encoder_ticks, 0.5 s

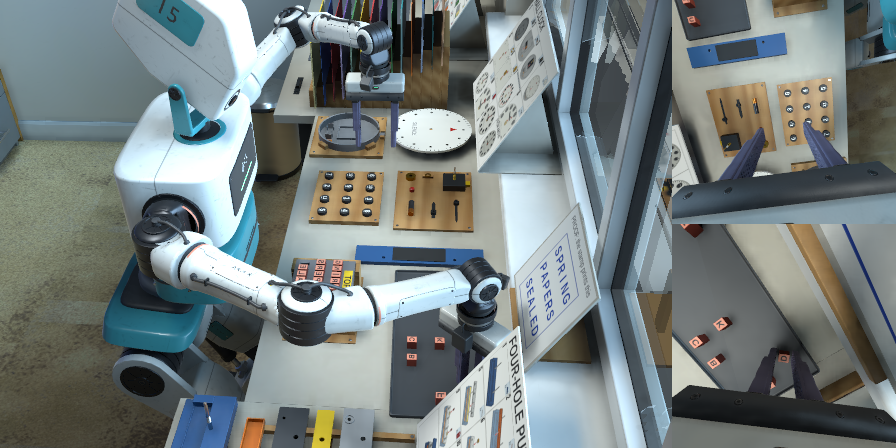R joints 90 31 -96 59 -87 85 -21, 600 -259 787, 0 0 -100, 76 -65 0, 28. L joints 117 68 -96 115 107 -102 -41, 379 319 946, 0 0 -100, -100 -2 0, 70. Torso joints 253. Base. Camera 518 -1254 1958, -12 77 -62, 99 12 -5
3068,2396,956,2719,1056,3010,1807,28,3374,2827,951,3354,3264,882,1576,70,253,0,0,2048

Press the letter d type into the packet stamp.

3068,2396,956,2719,1056,3010,1807,0,3374,2827,951,3354,3264,882,1576,70,253,0,0,2048
